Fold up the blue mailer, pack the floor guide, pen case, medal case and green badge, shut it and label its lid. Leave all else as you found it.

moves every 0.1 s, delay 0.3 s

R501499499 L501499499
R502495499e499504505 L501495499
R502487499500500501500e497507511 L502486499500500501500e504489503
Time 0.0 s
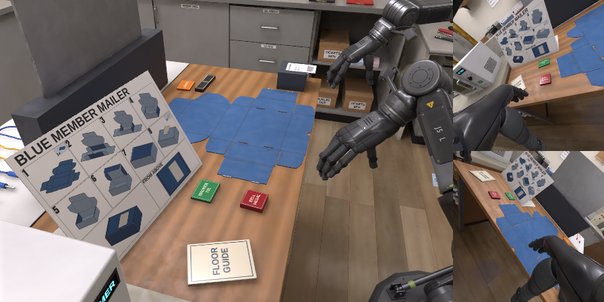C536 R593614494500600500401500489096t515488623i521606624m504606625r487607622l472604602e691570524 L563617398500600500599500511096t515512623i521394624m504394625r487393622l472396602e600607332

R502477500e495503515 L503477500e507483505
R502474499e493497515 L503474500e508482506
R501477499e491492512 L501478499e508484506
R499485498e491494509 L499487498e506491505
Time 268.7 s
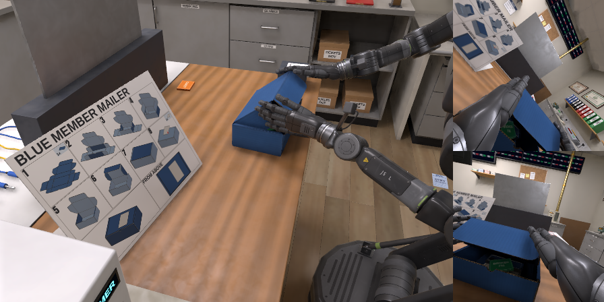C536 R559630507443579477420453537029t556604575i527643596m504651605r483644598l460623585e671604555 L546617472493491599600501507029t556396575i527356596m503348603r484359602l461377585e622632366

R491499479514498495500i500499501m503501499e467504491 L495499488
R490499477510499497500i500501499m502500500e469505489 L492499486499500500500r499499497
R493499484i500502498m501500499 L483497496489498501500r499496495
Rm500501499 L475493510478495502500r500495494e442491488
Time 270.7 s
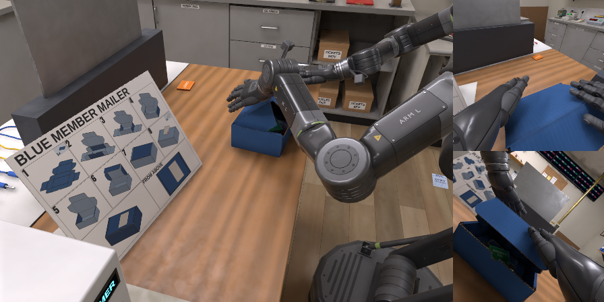C536 R556630502454588508413453516029t556604575i527643597m505653602r482645597l460623585e653602553 L526625480538583541584488447029t556396575i527356596m504347602r483359602l461377585e552599372

Ri500499501 L501518494496518504500
Ri500499502 L501513498
L501508500
Ri500499501 L501506500
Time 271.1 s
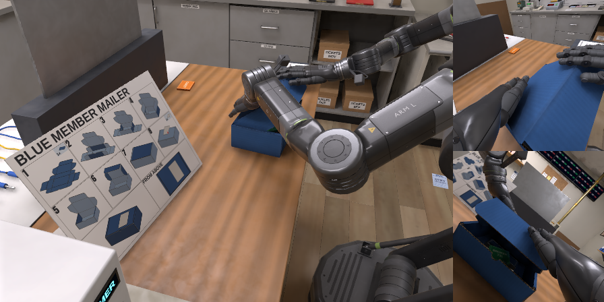C536 R556630502454588508413453516029t556604575i527643597m505653602r482645597l460623585e653602553 L526634476544588518558487420029t556396575i527356596m504347602r483359602l461377585e549596375

R504498498i500499501 L501503499500500500500r500497496
R507496495 Lr499497496
R515493489 Lr499497495
R524493482 Lr499497495
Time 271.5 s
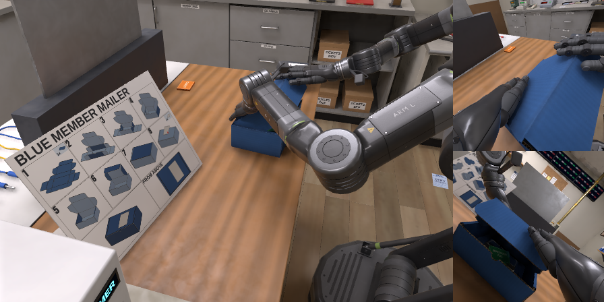C536 R556630501454588508413453516029t556604575i527643597m505653602r482645597l460623585e653602553 L526638476543589516556487418029t556396575i527356596m504347602r483358601l461377585e549597376

R535499475 Lr499497495
R540505471e510516490 Lr499497495
R532512475i500500499m499500500r500500501 Lr499497494
R519514482m500500501 Li500501501r499497494
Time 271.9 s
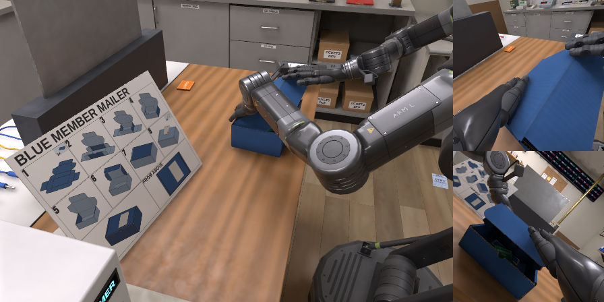C536 R563628496454588508413453516030t556604575i527643597m505653602r482645597l460623585e654604552 L526638476543589516556487418030t556396575i527356596m504347602r483356599l461377585e549597376

R508511491i500501499 Lr500498496
Lr500498498
Lt499500499r500499498
hold
